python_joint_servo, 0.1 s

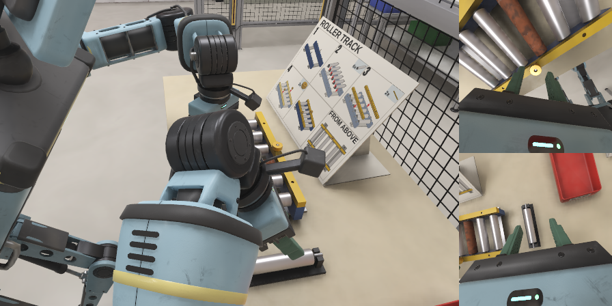R joints 115 44 -56 119 -112 102 58, 549 -203 176, 53 6 -85, 10 -99 0, 55. L joints 129 29 -81 109 -82 100 37, 463 97 108, -1 1 -100, -69 -73 0, 43. Torso joints 295. Base. Camera 425 -473 564, 10 76 -65, 99 -10 4
right.servo_j([2.009, 0.774, -0.972, 2.070, -1.962, 1.789, 1.009])
right.gripper.move(0.055)
left.servo_j([2.250, 0.509, -1.405, 1.897, -1.428, 1.752, 0.651])
left.gripper.move(0.043)
torso.move(0.295)
base.move(0.000, 0.000, 0.000)

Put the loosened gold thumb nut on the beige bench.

left.servo_j([2.228, 0.514, -1.418, 1.912, -1.452, 1.736, 0.656])
